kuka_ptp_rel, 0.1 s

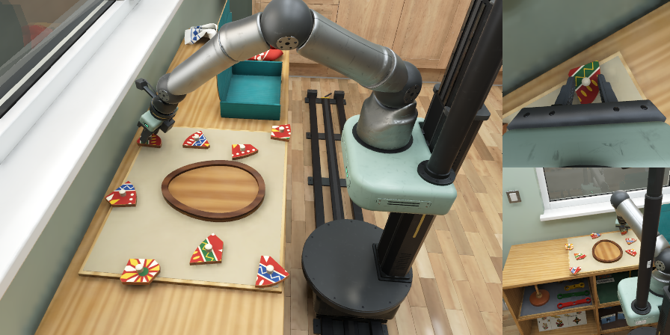R joints -31 54 -38 92 38 18 3, 713 5 40, 48 -22 -85, -42 -91 0, 40. Torso joints 452. Base. Camera 334 895 739, 6 -74 -67, -100 -9 0

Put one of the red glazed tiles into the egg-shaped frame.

GRIP(2.1)
